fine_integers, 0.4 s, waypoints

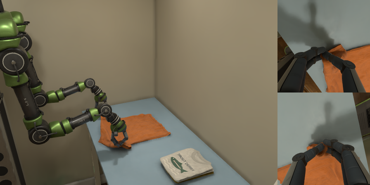R 527 -208 863, 0 0 -100, -93 36 0, 0, tips 0 -6 142, 12 7 144, -12 7 145. L 521 232 862, 0 -1 -100, 90 -44 1, 0, tips 0 5 141, 12 -4 143, -12 -8 145. Base. Camera 239 -1366 1693, 31 86 -39, 94 -35 -3
52667,-20829,86286,-17704,25902,-33,0,0,-584,14201,1151,665,14419,-1151,718,14454,52087,23193,86235,26583,16620,-3,0,0,493,14109,1152,-393,14332,-1152,-822,14477,0,0,0

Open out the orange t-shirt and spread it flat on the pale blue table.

50132,-21366,88824,-16970,26456,19,0,0,1298,13105,1151,-838,13627,-1151,-916,13647,50101,24952,88749,28183,13735,-9,0,0,-1181,13107,1152,896,13668,-1151,942,13595,6,0,1
